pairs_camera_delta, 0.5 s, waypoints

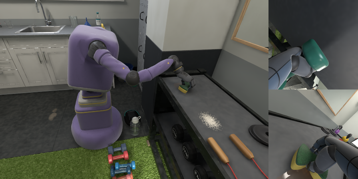R 355 -16 957, 17 83 53, 66 31 -69, 24, tips 15 17 106, 26 57 106, 7 57 106. L 54 -152 1430, 61 -52 -60, -73 -67 -16, 0, tips 17 -40 103, 26 -43 105, 7 -43 105. Camera 1380, 2 -83 -56

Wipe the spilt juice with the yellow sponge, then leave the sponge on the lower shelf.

R: position x=-19 y=-23 z=-29 rotation rx=-0.5 ry=+0.2 rz=+0.1 grip=-9 thumb thumb_x=+3 thumb_y=+8 thumb_z=-1 index index_x=+0 index_y=+0 index_z=+0 middle middle_x=+0 middle_y=+1 middle_z=+0 | L: position x=+2 y=-3 z=-3 rotation rx=-0.8 ry=-0.7 rz=+0.9 thumb thumb_x=+4 thumb_y=-25 thumb_z=-15 index index_x=+0 index_y=+17 index_z=-11 middle middle_x=+0 middle_y=+8 middle_z=-4
